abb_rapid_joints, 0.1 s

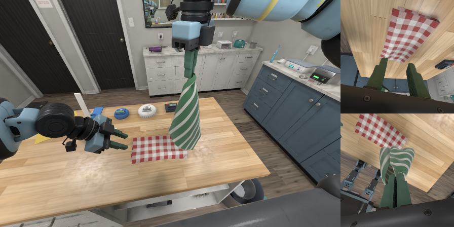R joints 138 26 -92 84 -63 105 19, 475 -128 1253, 0 0 -100, 66 -75 0, 3. L joints 124 50 -114 119 101 -39 -28, 444 112 1015, 15 -56 -81, 99 4 15, 36. Torso joints 472. Base. Head -10 42. Camera 151 -15 1399, 73 -13 -67, -18 -98 0
T_ROB_R: MoveAbsJ [138.5,26.1,-91.5,83.8,-63.5,104.6,19.2], vmax, fine, tool0;
T_ROB_R: g_MoveTo 2.9;
T_ROB_L: MoveAbsJ [123.6,50.0,-114.5,119.3,100.9,-39.3,-28.1], vmax, fine, tool0;
T_ROB_L: g_MoveTo 35.9;
Set_torso [472.1];
Set_base [0.0,0.0,0.0];
Set_head [-10.1,42.1];

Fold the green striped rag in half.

T_ROB_R: MoveAbsJ [139.2,25.9,-92.1,83.3,-63.1,104.5,9.3], vmax, fine, tool0;
T_ROB_R: g_MoveTo 4.2;
T_ROB_L: MoveAbsJ [122.4,51.1,-113.1,118.4,105.7,-37.5,-32.7], vmax, fine, tool0;
Set_base [0.0,-0.1,0.0];
